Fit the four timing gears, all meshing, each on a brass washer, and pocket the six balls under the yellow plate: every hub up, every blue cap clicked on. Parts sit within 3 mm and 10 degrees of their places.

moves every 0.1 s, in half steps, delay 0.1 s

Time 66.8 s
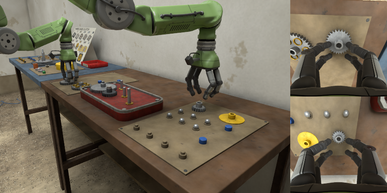C520 R550565429500600500437500578036t518474647i518526647m482526647r482474647e479498398 L402574521500600500437500578036t519525646i518474647m482474647r482526646e366521454

hold
Lt500495500i500506500m500505500r500495500
Lt500490500i500511500m500511500r500490500
Lt500489500i500512500m500512500r500489500
Lt500490500i500511500m500511500r500489500
Lt500495498i500510496m500509496r500492497
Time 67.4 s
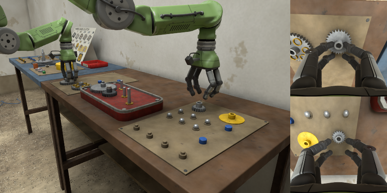C520 R550565429500600500437500578036t518474647i518526647m482526647r482474647e479498398 L402573521500600500437500578018t519516647i518482648m482486647r482515646e366521454

Lt500486492i500523488m500519489r500481490
Lt500477487i500535479m500528482r500472483
Lt500476487m500522486r500477486
Lt500475487i500535480m500522487r500477486
Lr500478487
Lt500475488
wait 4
L500496497
hold
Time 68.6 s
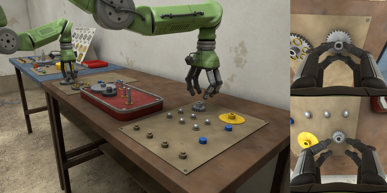C520 R550565429500600500437500578036t518474647i518526647m482526647r482474647e479498398 L402574521500600500437500578015t519515646i518484646m482496641r482506642e366521454

hold
hold
L500478497
L506458494
L526438481500502500500
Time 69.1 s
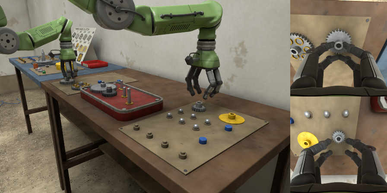C520 R550565429500600500437500578036t518474647i518526647m482526647r482474647e479498398 L403571521500600500437500578015t519515646i518484646m482496641r482506642e365521454

L549428464500504500500
L573432449500508500500
L592446436499510501500
L596464421499510501500
Re501500501 L593474412499510499500e517478503
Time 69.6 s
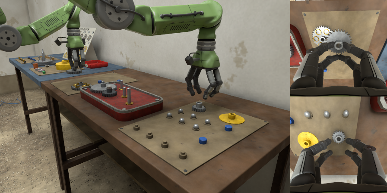C520 R550565429500600500437500578036t518474647i518526647m482526647r482474647e479498398 L419556509500600501441499581015t519515646i518484646m482496641r482506642e368519456

Re501502501 L588482407499510499500e517470500
Re501502501 L586484405499510499500e525476503
Re501504501 L585486407499510499500e535484505
L586486411497510497500e545486506
L588486412496512499500
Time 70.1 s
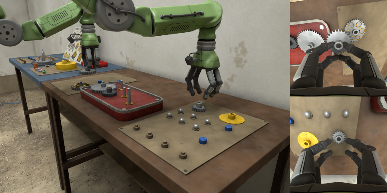C520 R550565429500600500437500578036t518474647i518526647m482526647r482474647e479499398 L444552484500600501449499586015t519515646i518484646m482496641r482506642e376513457

L590486412497512500500
L593486412499510499500
L595486414499510499500
L592488414499510499500
L590490415499510499500
